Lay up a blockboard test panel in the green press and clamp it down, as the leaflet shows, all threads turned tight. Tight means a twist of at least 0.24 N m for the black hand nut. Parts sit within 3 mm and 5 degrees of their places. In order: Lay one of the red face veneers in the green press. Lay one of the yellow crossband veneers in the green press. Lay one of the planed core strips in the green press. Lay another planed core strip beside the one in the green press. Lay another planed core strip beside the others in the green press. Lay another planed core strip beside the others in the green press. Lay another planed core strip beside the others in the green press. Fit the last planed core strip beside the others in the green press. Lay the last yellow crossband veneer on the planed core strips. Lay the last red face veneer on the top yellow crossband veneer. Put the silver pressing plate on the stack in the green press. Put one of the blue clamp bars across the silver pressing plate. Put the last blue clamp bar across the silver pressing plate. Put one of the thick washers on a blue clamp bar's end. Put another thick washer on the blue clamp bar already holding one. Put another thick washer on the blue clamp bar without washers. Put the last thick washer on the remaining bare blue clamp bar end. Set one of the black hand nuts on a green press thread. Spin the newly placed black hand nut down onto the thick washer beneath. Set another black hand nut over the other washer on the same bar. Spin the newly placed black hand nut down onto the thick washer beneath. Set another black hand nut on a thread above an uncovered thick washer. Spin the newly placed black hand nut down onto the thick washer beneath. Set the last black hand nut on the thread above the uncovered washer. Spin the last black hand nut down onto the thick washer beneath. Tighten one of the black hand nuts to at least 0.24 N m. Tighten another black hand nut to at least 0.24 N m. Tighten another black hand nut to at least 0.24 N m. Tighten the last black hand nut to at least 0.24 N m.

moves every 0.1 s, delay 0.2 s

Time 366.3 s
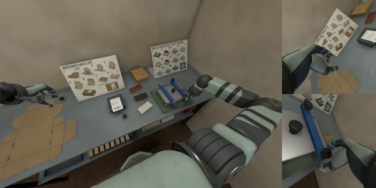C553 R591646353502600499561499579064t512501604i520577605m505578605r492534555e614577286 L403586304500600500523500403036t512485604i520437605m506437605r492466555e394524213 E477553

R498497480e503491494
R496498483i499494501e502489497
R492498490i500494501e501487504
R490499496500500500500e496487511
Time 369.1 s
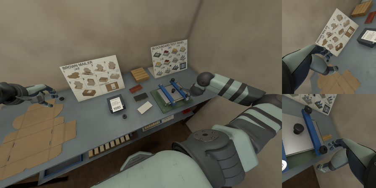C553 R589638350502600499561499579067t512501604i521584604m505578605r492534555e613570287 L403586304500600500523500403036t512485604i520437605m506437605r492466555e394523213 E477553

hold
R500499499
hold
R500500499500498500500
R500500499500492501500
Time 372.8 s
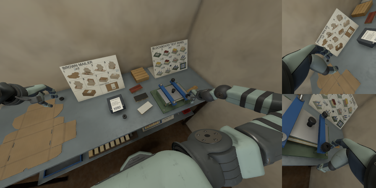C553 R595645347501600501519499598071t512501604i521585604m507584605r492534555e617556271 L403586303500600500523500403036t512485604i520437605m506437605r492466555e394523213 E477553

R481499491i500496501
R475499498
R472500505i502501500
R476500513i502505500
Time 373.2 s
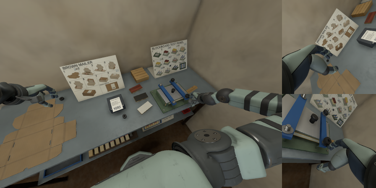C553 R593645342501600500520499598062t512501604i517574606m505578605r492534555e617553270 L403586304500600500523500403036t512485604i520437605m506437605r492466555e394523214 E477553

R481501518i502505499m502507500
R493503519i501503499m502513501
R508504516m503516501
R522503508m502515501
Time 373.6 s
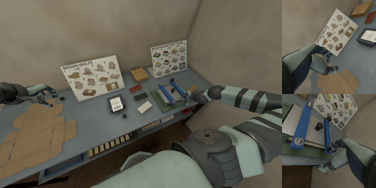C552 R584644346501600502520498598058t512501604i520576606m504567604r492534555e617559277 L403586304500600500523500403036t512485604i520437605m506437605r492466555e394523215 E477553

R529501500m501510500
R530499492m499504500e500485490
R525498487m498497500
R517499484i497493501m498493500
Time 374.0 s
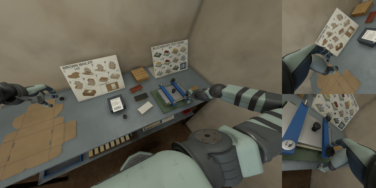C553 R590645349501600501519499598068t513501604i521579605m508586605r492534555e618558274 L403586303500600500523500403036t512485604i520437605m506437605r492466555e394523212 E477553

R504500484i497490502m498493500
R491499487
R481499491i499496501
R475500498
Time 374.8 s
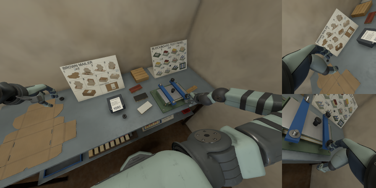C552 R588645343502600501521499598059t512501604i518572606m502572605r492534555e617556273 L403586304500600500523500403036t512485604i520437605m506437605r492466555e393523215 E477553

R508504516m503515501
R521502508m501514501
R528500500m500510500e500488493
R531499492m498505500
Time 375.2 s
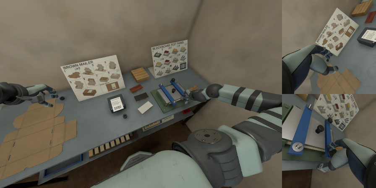C553 R585645348501600501519499598061t513501604i520577606m507573605r492534555e618561277 L403586304500600500523500403036t512485604i520437605m506437605r492466555e395523214 E477553

R526499487m498499500
R518500484i497493500m498494500
R505500482i497490501m498493500
R491499485i499493500
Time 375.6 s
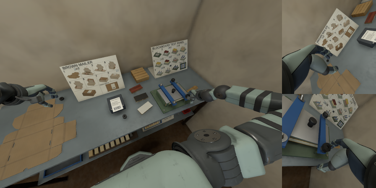C553 R595645347501600501519499598072t512501604i522585604m507585605r492534555e617555272 L403586303500600500523500403036t512485604i520437605m506437605r492466555e394523212 E477553

R481499490i500498500
R475500497i501501500
R475499503
R479496505i502505500
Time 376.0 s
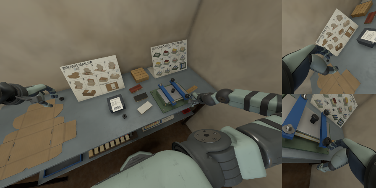C553 R593646342501600500519500598062t512501604i518574605m505578605r492534555e617553271 L403586304500600500523500403036t512485604i520437605m506437605r492466555e394523214 E477553

R484495505i501503500m504505501
R492497504m504507501
Rm502505500
R501499499
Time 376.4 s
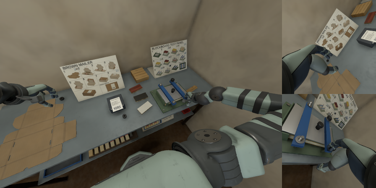C553 R584644343501600501520499598063t512501604i520577605m505575605r492534555e617557274 L403586304500600500523500403036t512485604i520437605m506437605r492466555e394523214 E477553

Rm500505500
R501497499
R501490500
R500482500t500503500i500497500m499499500e499491496
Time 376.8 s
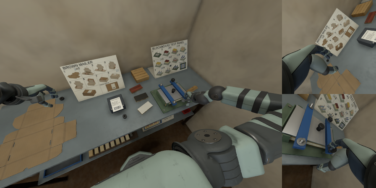C553 R584644343501600501519499598064t513501604i520578605m507578605r492534555e617557274 L403586304500600500523500403036t512485604i520437605m506437605r492466555e394523213 E477553

R500477498t500506500i500495500m499493500
R500477498i500495500m499489500
R500483498t500505500i500495500m499495500
R500489498t500505500i500495500m500495500
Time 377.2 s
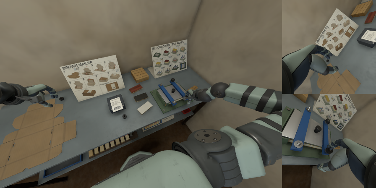C553 R584637343501600500519499598060t513504604i520575605m506577605r492534555e617553271 L403586304500600500523500403036t512485604i520437605m506437605r492466555e394523213 E477553

R500494499i500498500m500499500
R500497500t500500501
Rt500501500i500499500m500499500
Rt500507499i500496500m500496499r500500499
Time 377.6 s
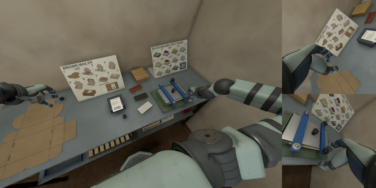C553 R584632343501600501519499598048t513510604i520570605m505570605r492534555e617552270 L403586304500600500523500403036t512485604i520437605m506437605r492466555e394523213 E477553

Rt500499500i500499500m500499500
Rt500499500i500499500r500500501
Rm500501500r500500501 B500501500
R499499499 B501508500
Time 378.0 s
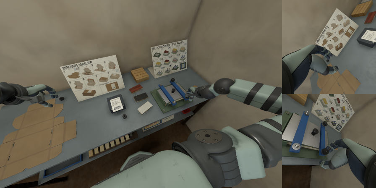C553 R584632343501600501519499598044t513512604i520568605m505568605r492534555e617552270 L403586304500600500523500403036t512485604i520437605m506437605r492466555e394523213 E477553

B503519500
B506531500
B508542500
B509550500
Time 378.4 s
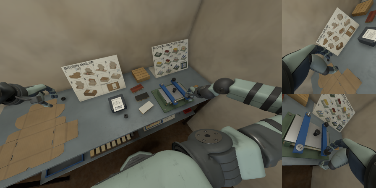C553 R583632343500600500519500598045t513510605i520568605m505568605r492534556e616552270 L402585303499600500523500403036t512485604i520437605m506437605r492466555e393523213 E477553

R497498498 B509556500
B510560500
B511561500
B510559500
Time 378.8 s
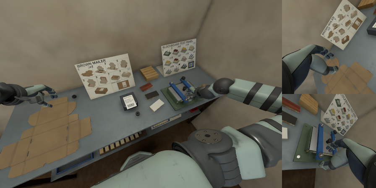C553 R584632343501600500519499598045t513510605i520568605m505568605r492534556e621552271 L403586304500600500523500403036t512485604i520437605m506437605r492466555e397524214 E477553

B509555500
B509549500
B508541500
B505532500
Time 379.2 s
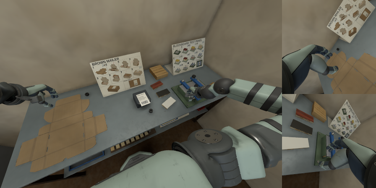C553 R585632343501600501519499598045t513510605i520568605m505568605r492534556e621552271 L403586304500600500523500403036t512485604i520437605m506437605r492466555e398523214 E477553

B503521500
hold
hold
hold
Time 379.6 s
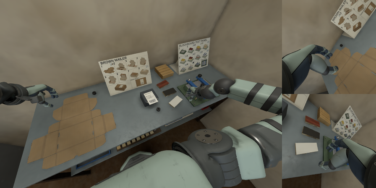C553 R585631343501600501519499598045t513510605i520568605m505568605r492534556e620552270 L404586304501600500523500403036t512485604i520437605m506437605r492466555e396523214 E477553

hold
hold
hold
hold
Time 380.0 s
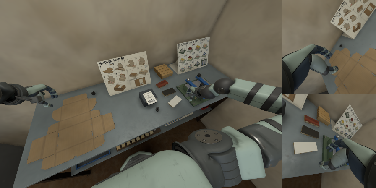C553 R584632343501600500519499598045t513510605i520568605m505568605r492534556e616552269 L403586304500600500523500403036t512485604i520437605m506437605r492466555e393523213 E477553

hold
hold
hold
B500501500
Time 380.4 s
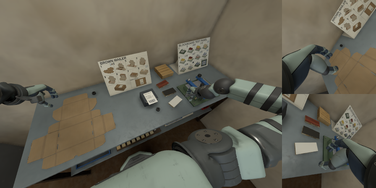C553 R584632343501600501519499598045t513510605i520568605m505568605r492534556e617552270 L403586304500600500523500403036t512485604i520437605m506437605r492466555e394523213 E477553

B501503500
hold
hold
hold
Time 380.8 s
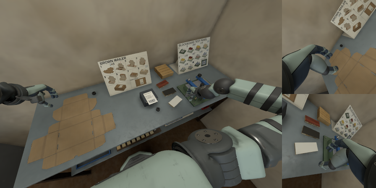C553 R584632343501600500519499598045t513510605i520568605m505568605r492534556e617552270 L403586304500600500523500403036t512485604i520437605m506437605r492466555e394523213 E477553

hold
hold
hold
hold
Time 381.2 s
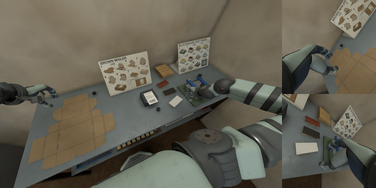C553 R584632343501600501519499598045t513510605i520568605m505568605r492534556e617552270 L403586304500600500523500403036t512485604i520437605m506437605r492466555e394523213 E477553

hold
Re502508500
Re504514498
Re504517499
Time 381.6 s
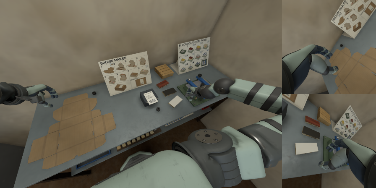C553 R584632343501600500519499598045t513510605i520568605m505568605r492534556e617552270 L403586304500600500523500403036t512485604i520437605m506437605r492466555e394523213 E477553

Re504518499
Re503516500
Re503517499
R499499499e502516501
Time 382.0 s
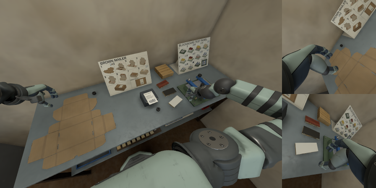C553 R584632343501600501519499598045t513510605i520568605m505568605r492534556e619559269 L403586304500600500523500403036t512485604i520437605m506437605r492466555e394523213 E477553

Re502515499
Re501512500
Re501513501
Re501515501
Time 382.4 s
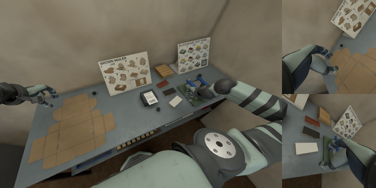C553 R584632343501600501519499598045t513510605i520568605m505568605r492534556e620566268 L403586304500600500523500403036t512485604i520437605m506437605r492466555e394523213 E477553

Re501513501
Re501512501
Re499513501
Re500514501
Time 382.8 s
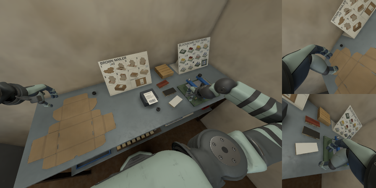C553 R584632343501600501519499598045t513510605i520568605m505568605r492534556e620571268 L403586304500600500523500403036t512485604i520437605m506437605r492466555e394523213 E477553

Re498513502
Re498513502
Re498513502
Re498511502
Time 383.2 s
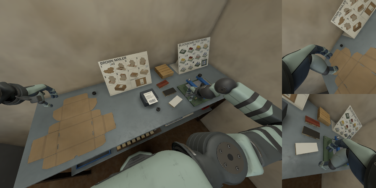C553 R584632343501600500520499598045t513510605i520568605m505568605r492534556e620577268 L403586304500600500523500403036t512485604i520437605m506437605r492466555e394523213 E477553

hold
hold
hold
R481506501500503500500
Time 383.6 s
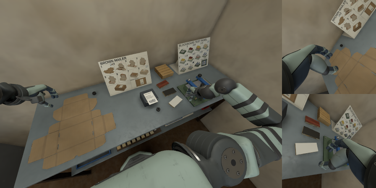C553 R584632343501600500520499598045t513510605i520568605m505568605r492534556e620582268 L403586304500600500523500403036t512485604i520437605m506437605r492466555e394523213 E477553

R462514503500507500500
R455517505500509499500
R456518504499509499500
R458517503500509500500
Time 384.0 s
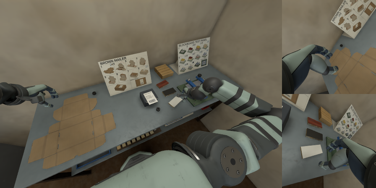C553 R573637344501600500526499597045t513510605i520568605m505568605r492534556e617577278 L403586304500600500523500403036t512485604i520437605m506437605r492466555e393523214 E477553

R461515501500510501500
R469513498500513500500e445474551
R477511496500515500500e442473542
R483507496501516500500e445478531
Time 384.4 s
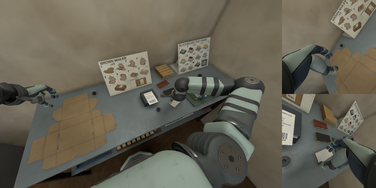C553 R555644345500600499539501592045t513510605i520568605m505568605r492534556e600567305 L403586304500600500523500403036t512485604i520437605m506437605r492466555e394523213 E477553

R486508493501517500500e448485524
R488508492501517500500e452491518
R489509492500517500500e455495513
R488509492500517500500e456497510
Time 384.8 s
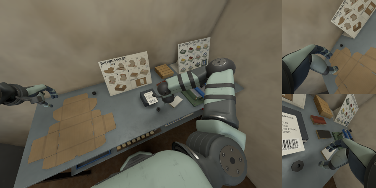C553 R548649343500600500560500580045t513510605i520568605m505568605r492534556e576557320 L403586303500600500523500403036t512485604i520437605m506437605r492466555e394523213 E477553

R488508492500517500500e459499507
R488508493500517500500e464500505
R488509493500516500500e466502503
R488509492500516500500e467501501
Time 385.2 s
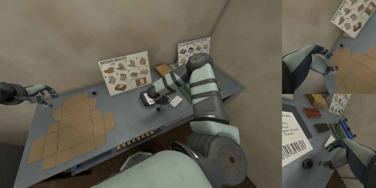C553 R543653340500600500579500561045t513510605i520568605m505568605r492534556e558555324 L403586303500600500523500403036t512485604i520437605m506437605r492466555e395523213 E477553

R489508493500515500500e473503500
R494504496500510500500e485503500
R499501498
hold
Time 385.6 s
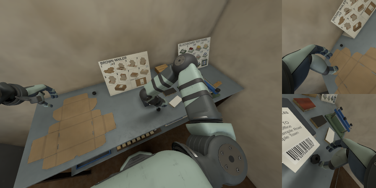C553 R538657337500600500591500542045t513510605i520568605m505568605r492534556e544556325 L403586303500600500523500403036t512485604i520437605m506437605r492466555e395523213 E477553

hold
hold
hold
R501500500
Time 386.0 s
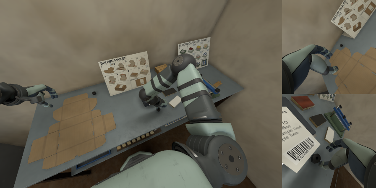C553 R537657337500600500591500540045t513510605i520568605m505568605r492534556e543556325 L403586303500600500523500403036t512485604i520437605m506437605r492466555e394523213 E477553

hold
R502500500
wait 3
R496512499501494500500e484503499
R493524498501489500500e473509499
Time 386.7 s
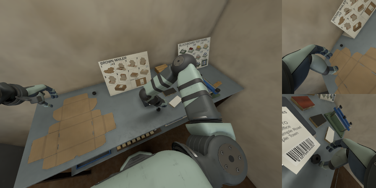C553 R538657337500600500591500541045t513510605i520568605m505568605r492534556e543556325 L403586303500600500523500403036t512485604i520437605m506437605r492466555e394523213 E477553

R495525498500492500500e476512499
R498520499e484511499
R500511500e494507500
hold
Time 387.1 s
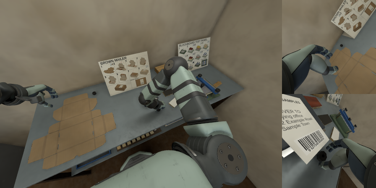C553 R536666337500600500587500550045t513510605i520568605m505568605r492534556e535559325 L403586303500600500523500403036t512485604i520437605m506437605r492466555e395523213 E477553

hold
Rt500502500i500498500m500498500
Rt500505500i500495500m500495500
Rt500509500i500492500m500492500
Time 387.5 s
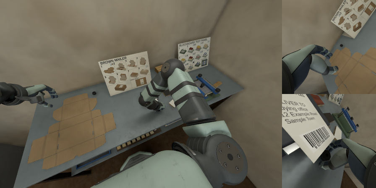C553 R535668337500600500587500550045t513510605i520568605m505568605r492534556e533561325 L403586303500600500523500403036t512485604i520437605m506437605r492466555e394523213 E477553

R501499499t500511500i500490500m500490500
Rt500511500i500489500m500489500
Rt500501500i500499500m500499500
Rt501509498i499497499m500498499r500500498
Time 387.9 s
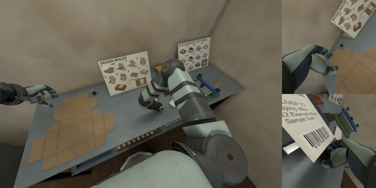C553 R536668337500600500587500550030t513518605i520560605m505560605r492534556e534561325 L403586303500600500523500403036t512485604i520437605m506437605r492466555e395523213 E477553

Rt502517495i498495498m499496497
Rt502518495i499492498m499493497r500500497
Rt501519494i499488497m500490496
Rt501518495m500489497r500500498
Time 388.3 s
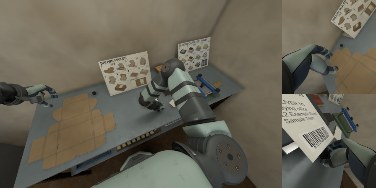C553 R536668337500600500587500550027t513520605i520560606m505559605r492534554e534561325 L403586303500600500523500403036t512485604i520437605m506437605r492466555e395523213 E477553

Rr500500498
Rm500490497r500500498
R501498499
R501488499501498500500r500500498
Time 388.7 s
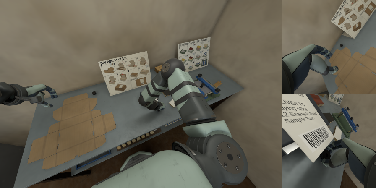C553 R536668337500600500587500550026t512520604i521559605m505559605r492534552e534561325 L403586303500600500523500403036t512485604i520437605m506437605r492466555e395523213 E477553

R504478499501495500500
R514472500500487500500
R525470500499478500500r500501498
R533474500499472500500
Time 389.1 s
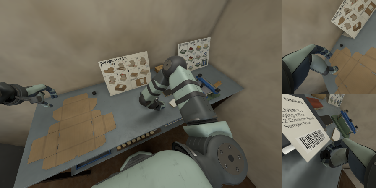C553 R536663337500600501585500553026t512520604i521559605m506559605r492534549e535556324 L403586303500600500523500403036t512485604i520437605m506437605r492466555e395523213 E477553

R536481500500471500500
R532487500500473500500
R527490501499475500500t502519495r500501499e565484478
R524491502499476500500e563484470
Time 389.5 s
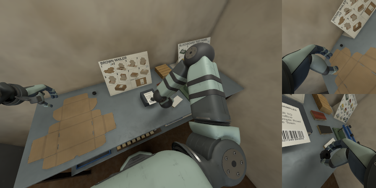C553 R549652338500600500558500581026t512520604i521559605m506559605r492535547e554543321 L403586303500600500523500403036t512485604i520437605m506437605r492466555e395523213 E477553

R522491502500477500500e561487463
R520491503500478501500e552490461
R520491506500476501500e537489464
R522489511500471500500e518485472
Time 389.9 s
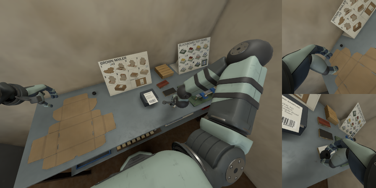C553 R560648339500600500526500597026t512520605i521558605m506558605r492536547e582537308 L403586303500600500523500403036t512485604i520437605m506437605r492466555e394523213 E477553

R524487515501468500500e501484485
R524485518501468500500e489487499
R522486521501468500500e485495510
R520487523501468500500e492505511
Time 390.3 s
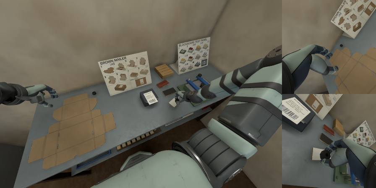C553 R569644344500600500485500599026t512520605i521558605m506558605r492536547e591531297 L403586304500600500523500403036t512485604i520437605m506437605r492466555e394523213 E477553

R519488525500469500500
R519488527500469500500
R519487529500470500500
R519487531500472500500
